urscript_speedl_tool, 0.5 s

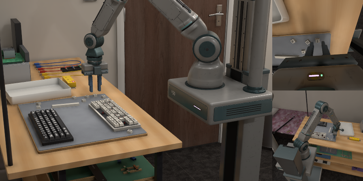R -186 596 1865, -1 100 1, 92 0 40, 27. Base. Camera 646, 0 31 95, 100 0 0

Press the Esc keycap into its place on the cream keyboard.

speedl(in_tool([-0.003, -0.002, 0.038, 0.00, 0.00, 0.00]), a=5)
rq_move(255)
set_base([0.000, 0.000, 0.000])
